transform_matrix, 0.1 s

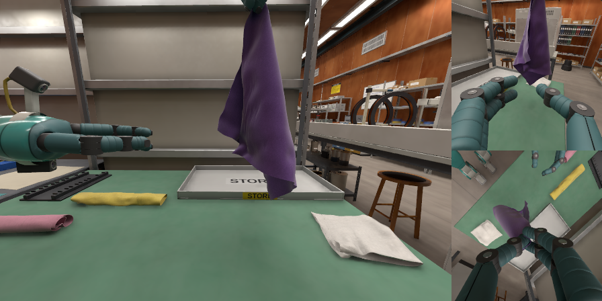R 487 -47 409, 14 17 -98, 64 74 22, 0, tips 0 -4 146, 12 2 147, -12 2 147. L 443 130 200, 35 -94 -7, -94 -35 2, 27, tips 0 22 146, 12 -21 146, -12 -21 147. Base. Head 0 12. Camera 201 0 234, 98 0 -20, 0 -100 0
right matrix: -0.757 0.640 0.135 0.487 0.654 0.737 0.171 -0.047 0.010 0.218 -0.976 0.409; gripper: 0.000; thumb: 0.000 -0.004 0.146; index: 0.012 0.002 0.147; middle: -0.012 0.002 0.147
left matrix: 0.045 -0.937 0.346 0.443 -0.060 -0.348 -0.936 0.130 0.997 0.021 -0.072 0.200; gripper: 0.027; thumb: 0.000 0.022 0.146; index: 0.012 -0.021 0.146; middle: -0.012 -0.021 0.147
base: 0.000 0.000 0.000
head: -0.001 0.202

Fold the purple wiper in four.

right matrix: -0.756 0.640 0.135 0.487 0.654 0.737 0.171 -0.046 0.010 0.218 -0.976 0.409; thumb: 0.000 0.006 0.141; index: 0.012 -0.007 0.143; middle: -0.012 -0.008 0.143
left thumb: 0.000 0.022 0.145; index: 0.012 -0.022 0.146
